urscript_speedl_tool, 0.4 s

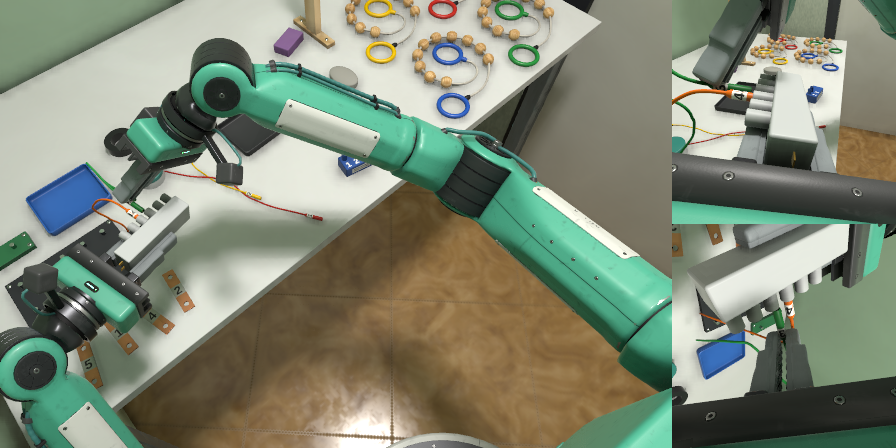R -282 540 371, -70 64 -31, -30 -67 -68, 5. L -245 577 324, 52 13 85, 83 17 -53, 25. Camera 781, -1 86 51, 100 1 0

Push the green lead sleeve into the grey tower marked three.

speedl(in_tool([-0.001, 0.000, 0.002, 0.00, 0.00, 0.00]), a=5) # right
rq_move(255) # right
speedl(in_tool([0.000, 0.000, 0.000, 0.00, 0.00, 0.00]), a=5) # left
rq_move(253) # left
